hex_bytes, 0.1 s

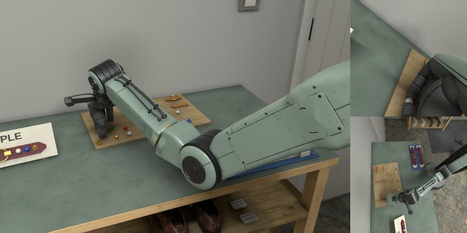R -232 536 881, 0 100 0, -34 0 94, 1, tips 22 41 129, 25 68 130, 8 52 84, -13 49 75. Base. Camera 1393, 0 48 88, 100 1 0

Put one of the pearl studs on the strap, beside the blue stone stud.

8007FF7F9800800800FF7800800800800800800800800800800800800800800800
